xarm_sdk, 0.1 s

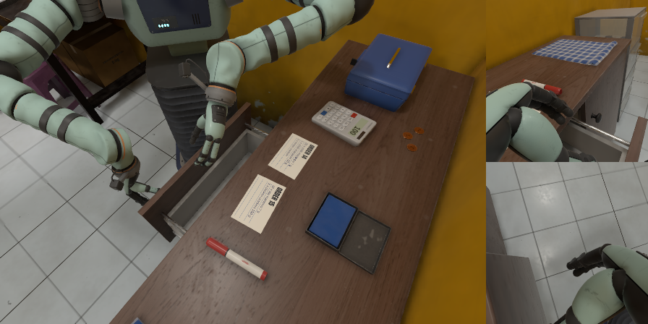R 567 -142 701, 28 62 -74, -15 -73 -67, 81, tips 7 -7 104, 18 89 104, 3 90 105. L 564 13 886, 11 -60 -79, -98 -18 0, 50, tips 13 -8 105, 18 -70 106, 3 -70 105. Camera 899 78 1313, -55 6 -83, 16 99 -4
right.set_servo_cartesian([567.1, -142.2, 701.2, -137.9, -6.3, -17.5])
right.set_gripper_position(850)
right.move_thumb(7.5, -7.2, 103.7)
right.move_index(17.8, 89.0, 104.3)
right.move_middle(3.4, 89.6, 105.3)
left.set_servo_cartesian([564.0, 12.7, 885.5, -179.8, -37.6, -79.8])
left.set_gripper_position(526)
left.move_thumb(13.1, -7.8, 104.5)
left.move_index(18.1, -70.1, 105.8)
left.move_middle(3.3, -70.5, 105.3)

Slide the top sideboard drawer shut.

right.set_servo_cartesian([595.6, -113.6, 701.4, -138.4, -6.6, -17.9])
right.move_thumb(19.5, -14.2, 101.7)
left.set_servo_cartesian([564.1, 12.6, 885.9, -179.8, -37.6, -79.9])
left.set_gripper_position(530)
left.move_thumb(13.2, -7.6, 104.5)
left.move_index(18.1, -70.3, 105.8)
